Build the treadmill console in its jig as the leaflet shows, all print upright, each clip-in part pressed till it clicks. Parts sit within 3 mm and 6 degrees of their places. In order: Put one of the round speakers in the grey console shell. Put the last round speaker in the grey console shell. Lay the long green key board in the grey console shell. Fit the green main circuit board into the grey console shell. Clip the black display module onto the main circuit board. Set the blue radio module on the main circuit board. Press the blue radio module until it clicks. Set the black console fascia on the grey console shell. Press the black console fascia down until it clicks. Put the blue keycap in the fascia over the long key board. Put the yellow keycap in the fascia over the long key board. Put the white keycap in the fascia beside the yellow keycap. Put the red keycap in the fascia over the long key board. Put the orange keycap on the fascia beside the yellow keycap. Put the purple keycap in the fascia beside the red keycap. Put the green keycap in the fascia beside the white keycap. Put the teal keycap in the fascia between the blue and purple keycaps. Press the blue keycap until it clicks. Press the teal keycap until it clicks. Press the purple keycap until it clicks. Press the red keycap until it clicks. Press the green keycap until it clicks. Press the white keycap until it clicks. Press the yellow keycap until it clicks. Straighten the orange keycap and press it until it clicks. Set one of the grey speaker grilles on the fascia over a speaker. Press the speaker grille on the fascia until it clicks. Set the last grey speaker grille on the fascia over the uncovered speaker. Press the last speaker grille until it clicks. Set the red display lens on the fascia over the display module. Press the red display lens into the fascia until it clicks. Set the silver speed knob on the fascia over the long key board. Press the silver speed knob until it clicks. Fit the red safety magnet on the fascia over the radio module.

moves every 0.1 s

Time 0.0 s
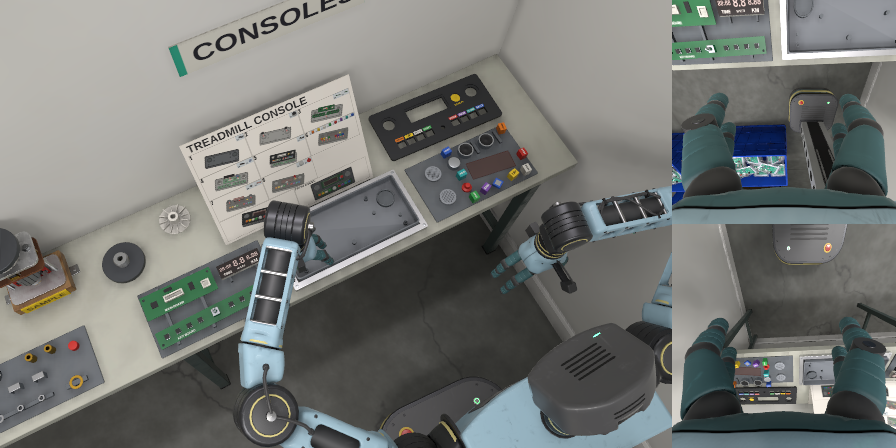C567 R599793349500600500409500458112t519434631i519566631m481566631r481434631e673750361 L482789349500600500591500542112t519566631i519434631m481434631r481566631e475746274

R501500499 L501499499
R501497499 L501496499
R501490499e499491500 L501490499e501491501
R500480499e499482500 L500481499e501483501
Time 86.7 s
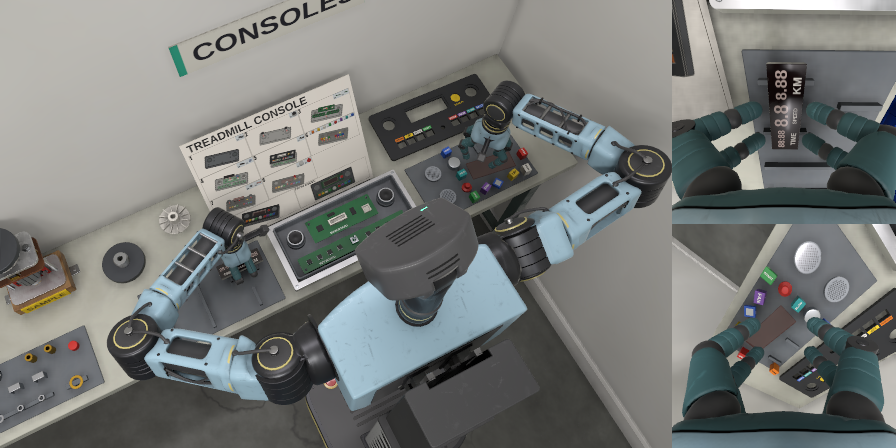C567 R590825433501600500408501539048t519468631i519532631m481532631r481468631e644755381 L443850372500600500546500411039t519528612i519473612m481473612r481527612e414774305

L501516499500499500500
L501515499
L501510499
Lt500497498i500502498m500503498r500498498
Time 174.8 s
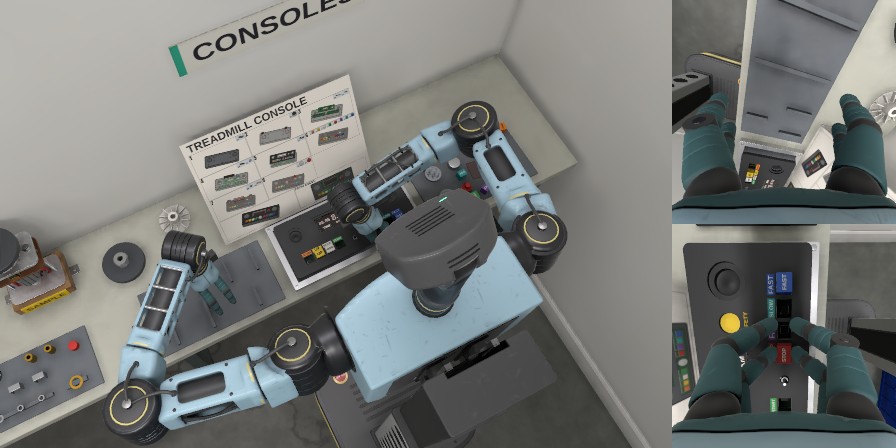C567 R526842394534593517546499411012t519486631i519514631m481515631r481485631e574768415 L430826351500600500431500573112t519566631i519434631m481434631r481566631e422760275

hold
hold
hold
Rt500491500i500509500m500498497r500502497
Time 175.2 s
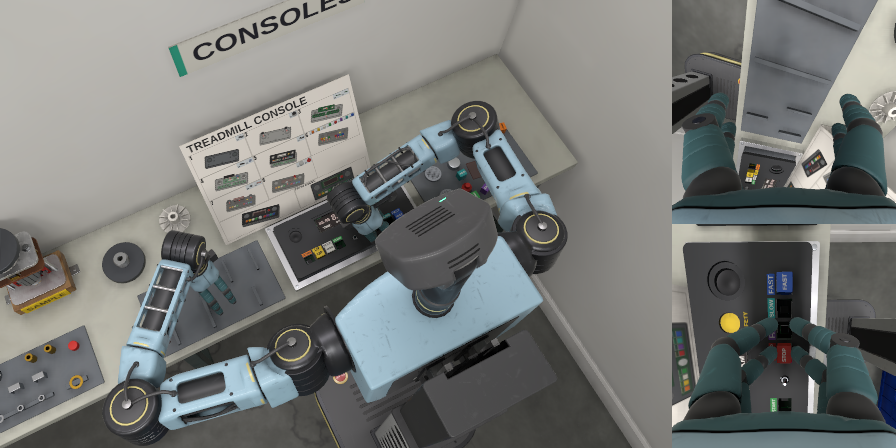C567 R526843394533593517546500411012t519486631i519514631m481515631r481485631e574769415 L429826351500600500431500573112t519566631i519434631m481434631r481566631e422760275

Rm500499497r500501497
Rm500501498r500499497
Rm500501499r500499498
Rm500502500r500498500
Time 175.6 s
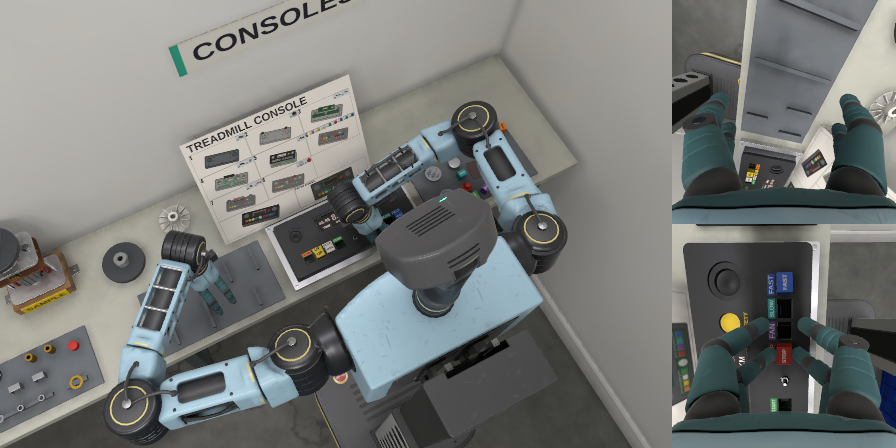C567 R526843394534593517546500411029t519477631i519522631m481517629r481483629e574769415 L430826351500600500431500573112t519566631i519434631m481434631r481566631e422760275

Rm500503500r500497500
Rm500504501r500495502
Rm500505501r500495502
R502498499
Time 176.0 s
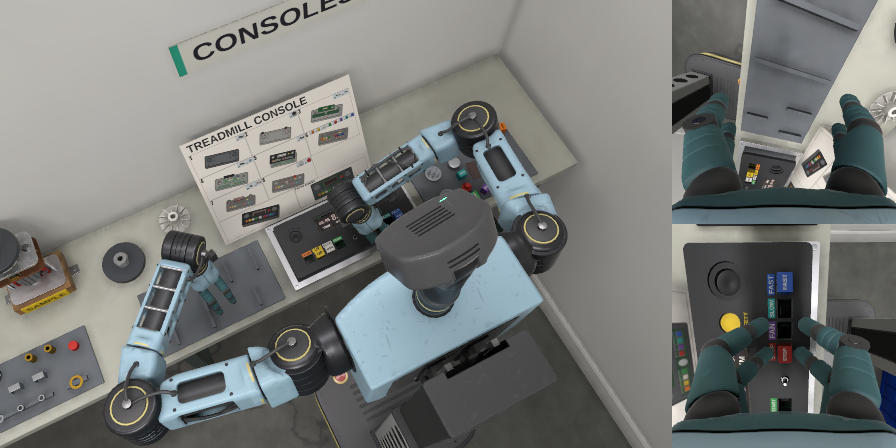C567 R526843394534593517546500411030t519477631i519523631m481521630r481479630e574769415 L430826351500600500431500573112t519566631i519434631m481434631r481566631e422760275

R502494499m500503501
R502485500
R502474501500501500500
R512469509500507501500
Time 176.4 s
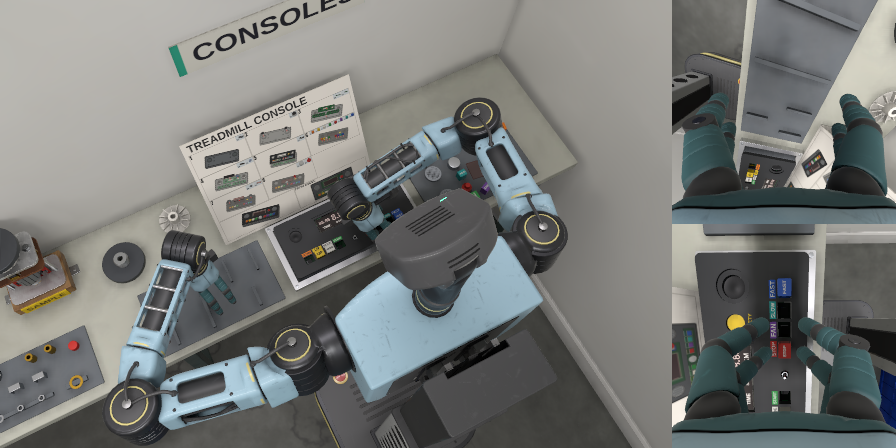C567 R526837394533593517546500411030t519477631i519523631m481523631r481478631e575767416 L429826351500600500431500573112t519566631i519434631m481434631r481566631e422760275

R528471522500516502500
R546480537499526502500e559487509
R558489548499533503500e575488505
R565496553499537503500t500502500i500497500m500497500r500503500
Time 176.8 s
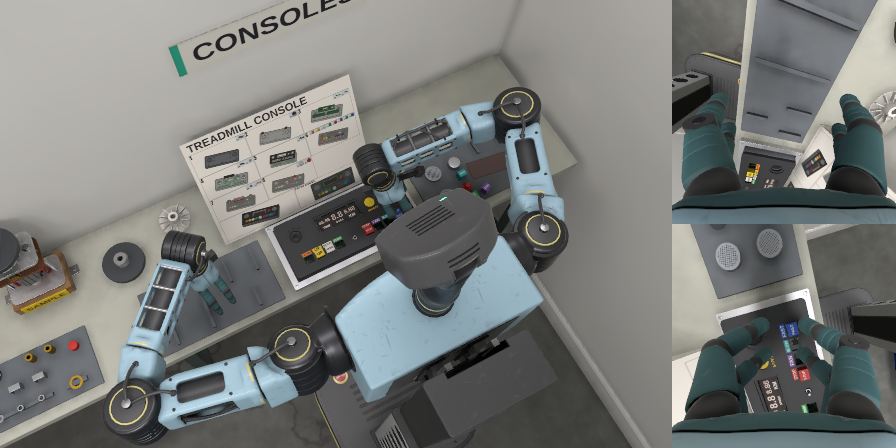C567 R541830407533594505516500401030t519477631i519523631m481523631r481478631e593762418 L430826351500600500431500573112t519566631i519434631m481434631r481566631e422759275

R568500554500539503500t500507498i500490497m500490497r500510497
R569500554500540503500t500503499i500496499m500496499r500504499
R569500555501540503500t500499501i500501501m500501501r500498501
R569501555502540503500
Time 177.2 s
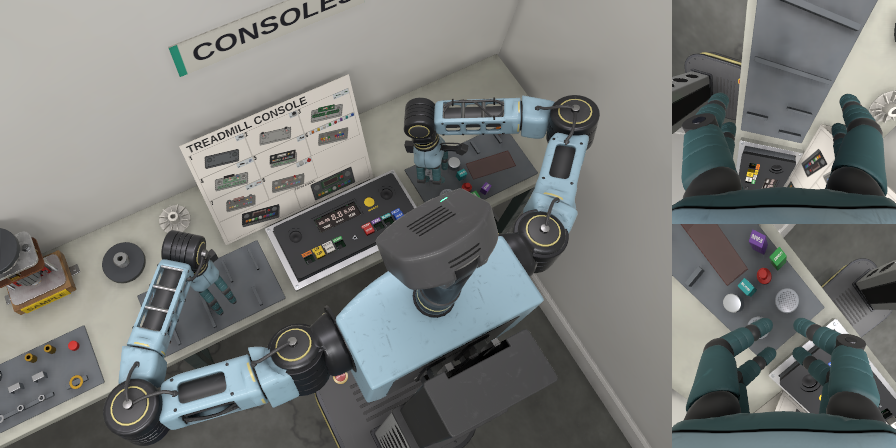C567 R565830426528596490469499405023t519480631i519519630m481519630r481482630e619761413 L430826351500600500431500573112t519566631i519434631m481434631r481566631e422760275

R569501555502539502500e544497477
R570501555502539502500t500499500e535496479
R569500555503539502500i500501500m500501500r500499500e526495483
R569500555504539502500
